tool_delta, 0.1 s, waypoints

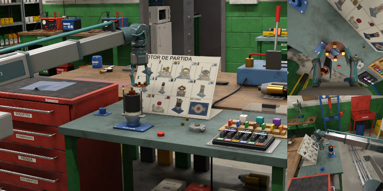R -28 425 2109, 0 100 0, 98 0 22, 55. Base. Camera 1480, -1 22 97, 100 3 0

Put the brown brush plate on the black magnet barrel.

R407448453500501502491 B500500500
